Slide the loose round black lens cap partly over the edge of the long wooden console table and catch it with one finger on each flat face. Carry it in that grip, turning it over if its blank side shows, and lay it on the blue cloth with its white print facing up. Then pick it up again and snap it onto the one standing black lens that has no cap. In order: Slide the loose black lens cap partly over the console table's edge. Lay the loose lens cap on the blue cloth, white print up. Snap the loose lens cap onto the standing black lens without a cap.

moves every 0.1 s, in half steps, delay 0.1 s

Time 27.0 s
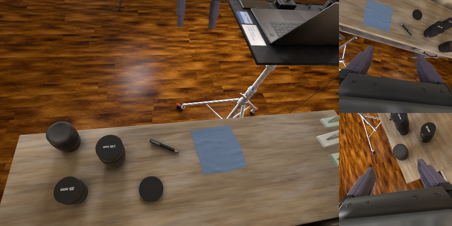C559 R396587309562577510491520402094e305511354 L529582379504581442403488477094e504521490

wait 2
L499504493498496504500
L498510481497492507500
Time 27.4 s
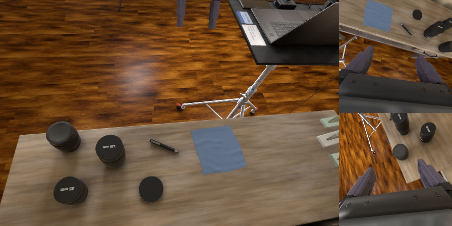C559 R396587309562577510491520402094e305511354 L529582379504581442403488477094e504521490

L495514469495488511500
L493520459493484514500
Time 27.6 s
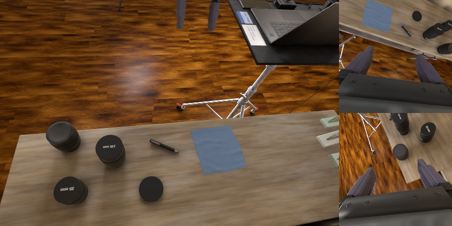C559 R396587309562577510491520402094e305511354 L529583377503581441405485474094e503522488

L492526447491480518500e499528466
L489530435490476520500e498532457
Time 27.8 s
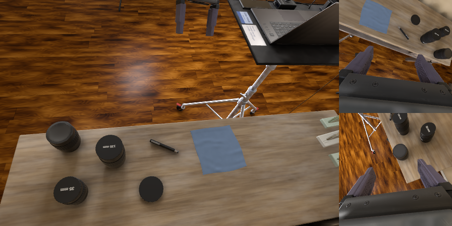C559 R396587309562577510491520402094e305511354 L529585372502579439407479469094e503525485

L485532424489474523500e497536447
L478534416490472526500e496538440
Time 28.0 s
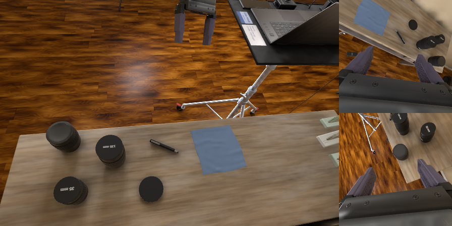C559 R396587309562577510491520402094e305511354 L527588365502577437412471462094e503529481

L474532407491472527500e497538432
L471530399491472529500e496536425
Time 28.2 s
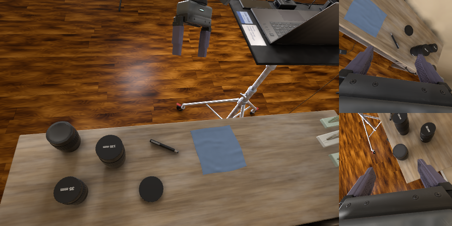C559 R396587309562577510491520402094e305511354 L524593353501574433423458452094e502535470

L469528394491472529500e494532420
L465524392491472527500e496526416
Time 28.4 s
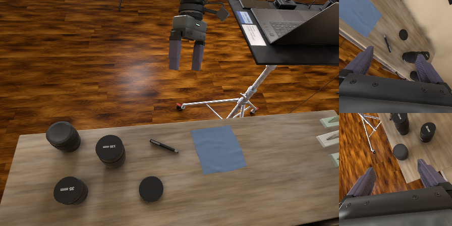C559 R396587309562577510491520402094e305511354 L522596345500573431431450448094e502537465

L464518390492474525500e497520414
L465510392494476522500e495512413
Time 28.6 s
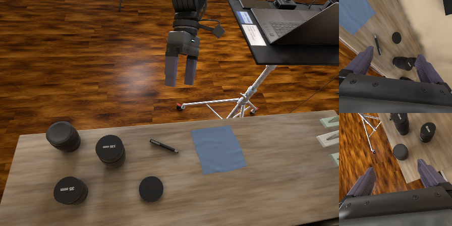C559 R396587309562577510491520402094e305511354 L518599332500570429443442442094e502540456

L468504396493476519500e495506413
L470500401494478517500e495502418
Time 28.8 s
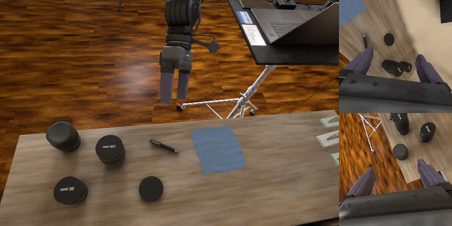C559 R396587309562577510491520402094e305511354 L514600320500569427454436439094e501542445

L474494410495480515500e497496423
L481488420495482511500e499492428
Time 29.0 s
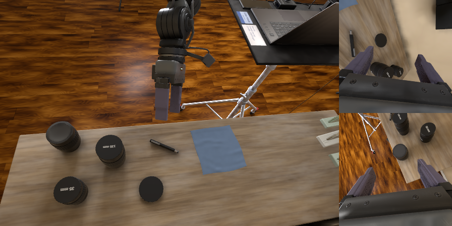C559 R396587309562577510491520402094e305511354 L511600309502567426463431437094e501542436

L485486429496484509500e497490437
L487486438495486506500e497488445
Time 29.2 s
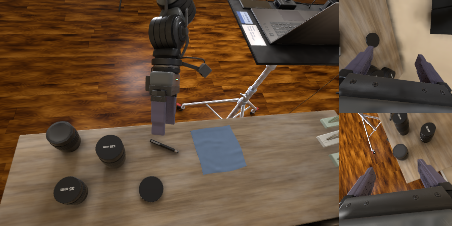C559 R396587309562577510491520402094e305511354 L508599300504566425471429436094e501541428

L492484447496490505500e498488454
L497486461496492503500e499490464
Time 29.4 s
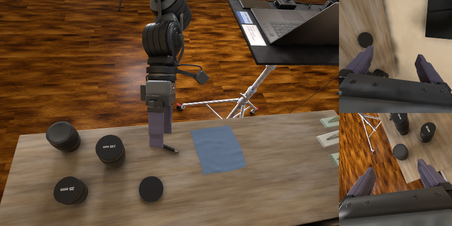C559 R396587309562577510491520402094e305511354 L507597292507564424477427436094e500539421

L500488473496494503500e501492476
L498494486499496502500e500496487
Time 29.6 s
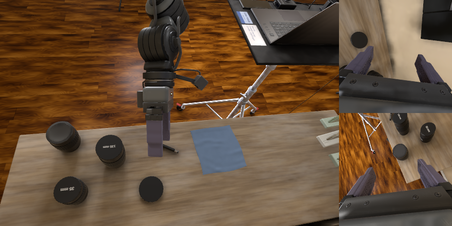C559 R396587309562577510491520402094e305511354 L506596288508563423480425436094e500538417

L498498495
hold
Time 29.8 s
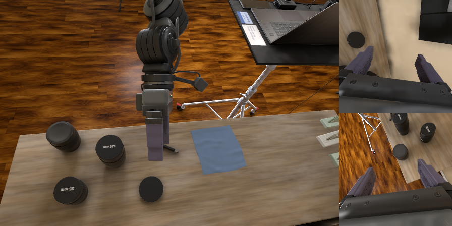C559 R396587309562577510491520402094e305511354 L506595286509563423482425437094e500538416

hold
hold
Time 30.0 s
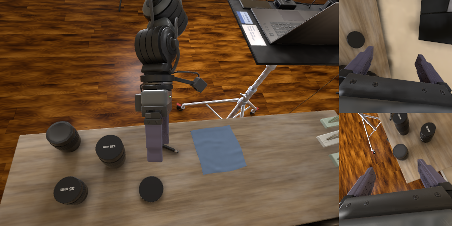C559 R396587309562577510491520402094e305511354 L506595286509563423482425436094e500538415

R500506500 L500504500
R500514500e500514500 L500514500e500514500
R500526500e500528500 L500526500e502528501
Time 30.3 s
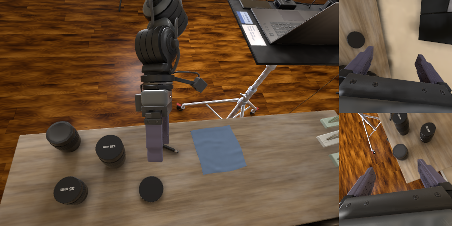C559 R396588309562577510491520402094e305512354 L506596286509563423482425436094e500539415

R499536502e498538499 L499536502e501538503
R500542500e500540500 L502542501e500542500
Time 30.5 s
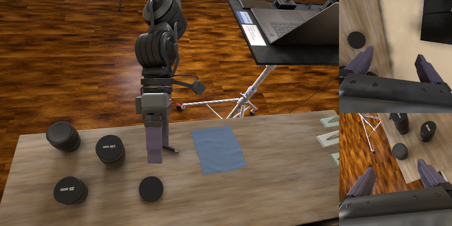C559 R396591309562577510491520402094e305514354 L506598286509563423482425436094e500541415

R500550500e504544500 L500552500e496544498
R500550500e504544502 L500550500e496542498
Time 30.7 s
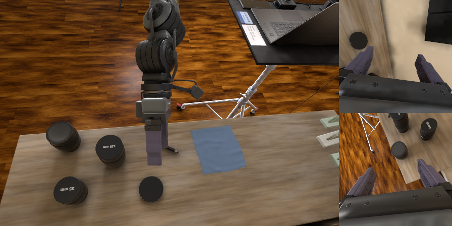C559 R396596309562577510491520402094e305519354 L506603286509563423482425436094e500545415

R500544500e502542501 L500542500e498540499
R500540500e500540500 L500538500e500540500
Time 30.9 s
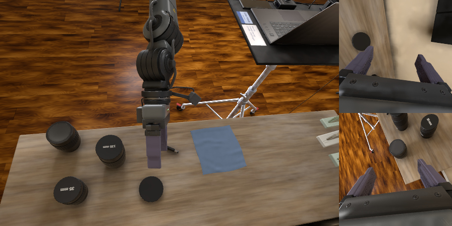C559 R396601309562577510491520402094e306524354 L506609286509563423482425436094e499550415

R500540500e500540500 L498540499e500540500
R500538500e498540499 L498540499e502540501
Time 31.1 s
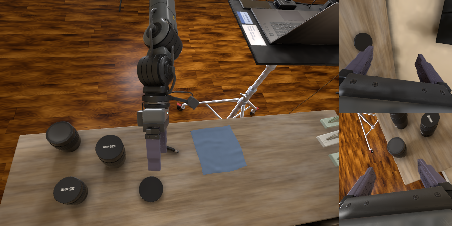C559 R396606309562577510491520402094e306528354 L506613286509563423482425436094e499555415

R500538500e498540499 L500538500e502542501
R500540500e500542500 L502540501e500542500
